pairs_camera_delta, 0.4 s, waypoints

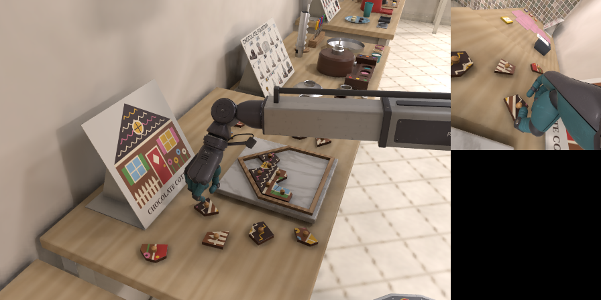R -50 126 1040, -2 83 55, -54 45 -71, 10, tips 18 27 104, 17 68 106, 6 36 86, -9 32 78, -18 32 70. Base. Camera 721, 4 -83 -55

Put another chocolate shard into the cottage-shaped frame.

position x=-3 y=+8 z=+4 rotation rx=-0.2 ry=+0.2 rz=+0.6 grip=+1 thumb thumb_x=+0 thumb_y=-1 thumb_z=+1 index index_x=+0 index_y=+0 index_z=+0 middle middle_x=+0 middle_y=+0 middle_z=+0 ring ring_x=+0 ring_y=+0 ring_z=-1 little little_x=+0 little_y=+0 little_z=+0 | base forward=+0 left=+0 turn_left=+0.0
